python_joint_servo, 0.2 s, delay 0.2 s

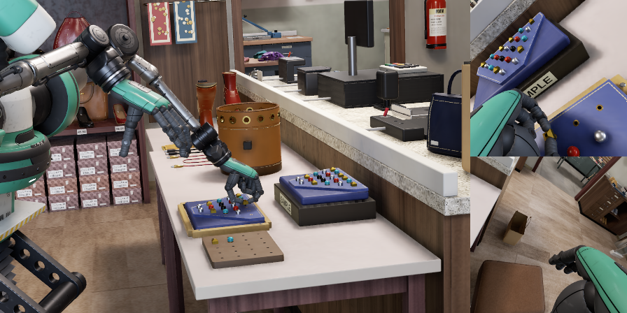R joints 119 58 -85 134 -102 90 -104, 409 -126 328, 0 0 -100, 100 0 0, 96, tips 15 -12 123, 21 106 124, 4 106 125, -13 107 122, -28 104 102. L joints -32 120 -15 93 44 -6 90, 464 551 39, -1 -1 -100, -95 -32 1, 3, tips 18 -33 107, 18 -57 109, 6 -45 63, -10 -43 56, -22 -42 51. Torso joints 239. Camera 790 -1491 590, -16 97 -20, 99 16 -6
right.servo_j([2.078, 1.008, -1.491, 2.343, -1.776, 1.564, -1.811])
right.gripper.move(0.096)
right.move_thumb(0.015, -0.012, 0.123)
right.move_index(0.021, 0.106, 0.124)
right.move_middle(0.004, 0.106, 0.125)
right.move_ring(-0.013, 0.107, 0.122)
right.move_little(-0.028, 0.104, 0.102)
left.servo_j([-0.552, 2.097, -0.264, 1.615, 0.770, -0.097, 1.576])
left.gripper.move(0.003)
left.move_thumb(0.018, -0.033, 0.107)
left.move_index(0.018, -0.057, 0.109)
left.move_middle(0.006, -0.045, 0.063)
left.move_ring(-0.010, -0.043, 0.056)
left.move_little(-0.022, -0.042, 0.051)
torso.move(0.239)

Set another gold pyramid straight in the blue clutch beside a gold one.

left.servo_j([-0.590, 2.069, -0.223, 1.600, 0.756, -0.110, 1.567])
left.gripper.move(0.000)
left.move_thumb(0.018, -0.036, 0.104)
left.move_index(0.020, -0.050, 0.105)
left.move_middle(0.006, -0.044, 0.063)
left.move_ring(-0.011, -0.043, 0.055)
left.move_little(-0.021, -0.041, 0.052)
